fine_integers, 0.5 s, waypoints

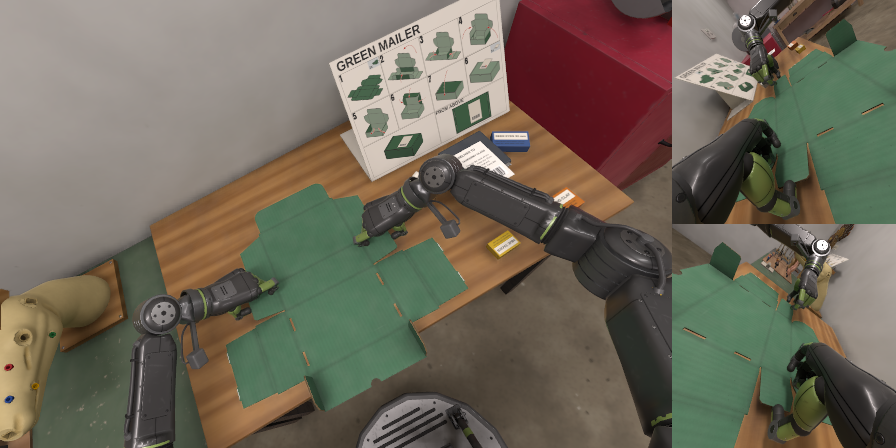R 553 -145 28, 3 15 -99, 17 97 15, 34, tips 15 12 109, 16 78 108, 6 44 74, -10 40 66, -22 40 60. L 551 150 28, 2 -15 -99, -17 97 -15, 34, tips 15 -12 108, 16 -78 107, 6 -44 74, -10 -40 66, -22 -40 59. Base. Camera 263 -31 729, 48 -6 -88, -42 -89 -17
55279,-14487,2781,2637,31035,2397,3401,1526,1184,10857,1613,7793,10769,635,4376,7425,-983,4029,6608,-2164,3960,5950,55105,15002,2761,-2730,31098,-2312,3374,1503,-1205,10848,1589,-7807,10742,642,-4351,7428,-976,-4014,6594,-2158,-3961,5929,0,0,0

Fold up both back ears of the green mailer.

55168,-13386,3485,2616,31001,2793,1496,1607,2030,10495,1610,7797,10764,613,4372,7453,-986,4038,6581,-2162,3966,5928,55032,13960,3357,-2721,31081,-2688,1585,1673,-1949,10538,1567,-7790,10734,644,-4350,7417,-979,-4006,6593,-2155,-3972,5907,-8,-5,-2
